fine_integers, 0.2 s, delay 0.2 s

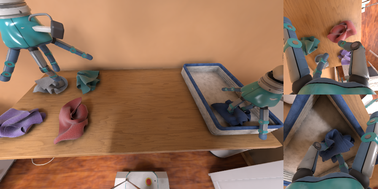R 360 -352 35, 1 1 -100, -5 100 1, 12, tips 0 -7 123, 98 0 107, 0 19 125, -98 0 107. L 395 244 186, 0 -1 -100, -86 -51 1, 36, tips 0 33 123, 98 0 107, 0 -17 123, -99 0 106. Base. Head 0 48. Camera 154 1 354, 67 0 -74, 0 -100 0
35981,-35232,3506,-746,31276,221,1236,0,-715,12253,9821,0,10657,0,1861,12535,-9811,0,10654,39520,24401,18563,27169,-15551,16,3648,0,3316,12315,9825,0,10664,0,-1673,12288,-9890,0,10597,0,0,0,5,8382

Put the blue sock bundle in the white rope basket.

35929,-35248,3705,-735,31312,35,4,0,256,11709,9828,0,10649,0,-15,11683,-9818,0,10645,39596,24324,18559,27174,-15553,-1,3668,0,3324,12313,9867,0,10649,0,-1656,12329,-9928,0,10559,-11,0,-4,23,8378
